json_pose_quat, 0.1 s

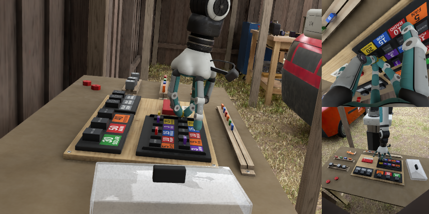R 516 163 912, 14 -1 -99, 99 -4 14, 2, tips 0 -7 145, 91 -30 145, 6 8 146, -6 8 146, -90 -29 145. Base. Camera 592 1028 1153, -3 -96 -26, -100 0 8
{"arm": {"position": [0.516, 0.163, 0.912], "rotation": [0.050, 0.720, 0.691, 0.047], "gripper": 0.002, "thumb": [0.000, -0.007, 0.145], "index": [0.091, -0.030, 0.145], "middle": [0.006, 0.008, 0.146], "ring": [-0.006, 0.008, 0.146], "little": [-0.090, -0.029, 0.145]}, "base": [0.000, 0.000, 0.000]}

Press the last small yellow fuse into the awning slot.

{"arm": {"position": [0.513, 0.162, 0.903], "rotation": [0.049, 0.719, 0.691, 0.047], "gripper": 0.004, "thumb": [0.000, 0.011, 0.133], "index": [0.090, -0.030, 0.145], "middle": [-0.006, -0.008, 0.133], "ring": [0.006, -0.008, 0.133]}}
